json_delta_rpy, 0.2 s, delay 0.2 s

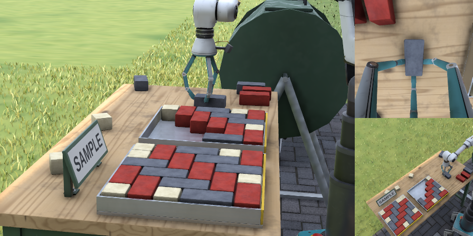R 438 -290 34, 0 0 -100, 79 61 0, 51, tips 0 -33 198, 27 18 199, -26 15 198. Base. Camera 905 1600 518, -19 -94 -28, -98 19 2

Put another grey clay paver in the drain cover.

{"arm": {"position": {"x": 0.6, "y": -0.2, "z": 4.2}, "grip": 0.20, "index": {"index_x": 0.9, "index_y": -1.0, "index_z": 0.0}}}
